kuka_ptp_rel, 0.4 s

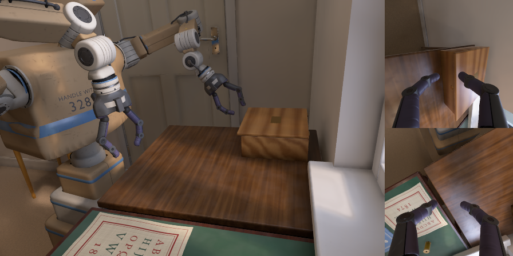R joints 139 25 -111 119 -66 29 115, 359 -171 150, 7 6 -100, 36 93 8, 46, tips 0 -31 146, 0 31 146. L joints 120 42 -113 124 -72 -29 -4, 499 292 99, 65 8 -76, 75 9 65, 37, tips 0 27 146, 0 -27 147. Torso joints 332. Base. Camera 816 -663 457, -43 81 -39, 90 43 -10

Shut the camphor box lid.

R: PTP_REL {A1 0.02, A2 -0.04, A3 -0.03, A4 -0.15, A5 -0.03, A6 0.08, A7 -0.12}
R: GRIP(45.6)
L: PTP_REL {A1 14.65, A2 -1.78, A3 -4.87, A4 5.79, A5 0.79, A6 17.28, A7 6.37}
L: GRIP(37.2)
